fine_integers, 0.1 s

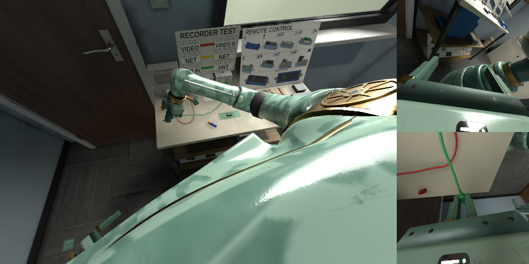R 474 -119 878, 11 42 -90, -97 24 -1, 12. L 216 235 772, 26 -88 -40, -81 -42 41, 110. Base. Camera 109 -37 1386, 39 -27 -88, -57 -82 0
47418,-11878,87769,-17077,21643,3726,1200,21610,23484,77196,19204,-8361,8856,11000,0,0,0

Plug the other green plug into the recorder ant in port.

47838,-13264,92430,-14813,23059,3321,4,21619,23479,77191,19208,-8364,8859,11000,-2,6,1
